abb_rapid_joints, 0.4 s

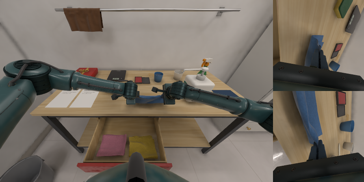R joints 72 46 -81 111 38 -73 -21, 558 -174 828, 67 1 -74, 74 1 67, 3. L joints 97 17 -111 99 49 -69 7, 558 29 827, 67 1 -74, 74 0 67, 3. Torso joints 276. Base. Head 0 38. Camera 116 0 1216, 79 0 -62, 0 -100 0
T_ROB_R: MoveAbsJ [72.3,45.7,-81.4,111.0,38.0,-73.2,-20.6], vmax, fine, tool0;
T_ROB_R: g_MoveTo 2.7;
T_ROB_L: MoveAbsJ [97.4,17.1,-111.4,99.1,49.4,-69.1,6.5], vmax, fine, tool0;
T_ROB_L: g_MoveTo 2.5;
Set_torso [275.8];
Set_base [0.0,0.0,0.0];
Set_head [-0.1,38.0];

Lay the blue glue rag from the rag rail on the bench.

T_ROB_R: MoveAbsJ [68.9,47.4,-82.5,114.7,34.4,-72.9,-17.3], vmax, fine, tool0;
T_ROB_R: g_MoveTo 3.9;
T_ROB_L: MoveAbsJ [95.0,17.2,-112.8,102.7,45.4,-70.9,11.1], vmax, fine, tool0;
T_ROB_L: g_MoveTo 3.8;
Set_base [0.0,-0.1,0.0];
